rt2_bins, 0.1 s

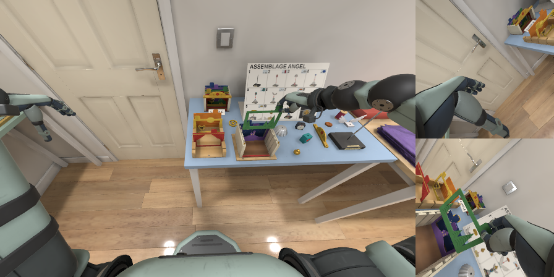R 530 -302 1019, 21 5 -98, 90 37 21, 0, tips 18 53 94, 18 62 107, 3 56 107, -8 27 57. L 422 399 1090, 0 0 -100, -100 0 0, 81, tips 13 10 103, 18 -89 104, 3 -89 105, -11 -90 102. Base. Camera 130 -5 1361, 64 -2 -77, -3 -100 0

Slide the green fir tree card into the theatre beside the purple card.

0 127 128 127 128 128 128 255 128 128 128 128 128 128 128 128 128 128 128 128 128 128 128 128 128 128 0 128 128 128 128 128 128 128 128 128 128 128 128 128 128 128
